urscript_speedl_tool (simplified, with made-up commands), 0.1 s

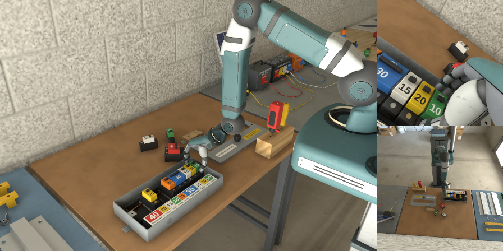R 36 721 959, -12 99 -12, -72 0 69, 51, tips 15 13 125, 21 80 126, 4 80 125. Base. Camera 1588, 1 50 86, 100 -2 0

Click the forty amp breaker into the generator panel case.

speedl(in_tool([0.000, 0.000, 0.000, 0.00, 0.00, 0.00]), a=5)
rq_move(102)
set_thumb([0.000, 0.000, 0.000])
set_index([0.001, -0.020, 0.001])
set_middle([0.001, -0.012, 0.000])
set_base([0.000, 0.000, 0.00])
